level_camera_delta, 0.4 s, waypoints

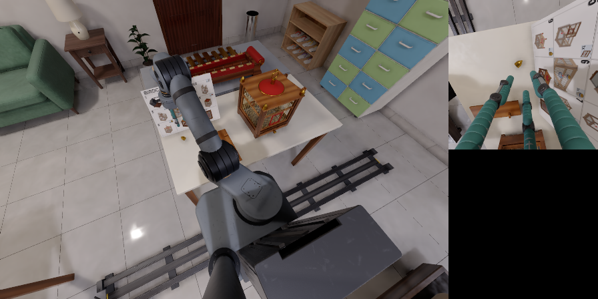R -262 707 598, 0 100 0, -84 0 54, 46. Base. Camera 873, 0 87 49, 100 0 0

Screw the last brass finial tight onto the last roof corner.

R486614489499497500499 B500500500
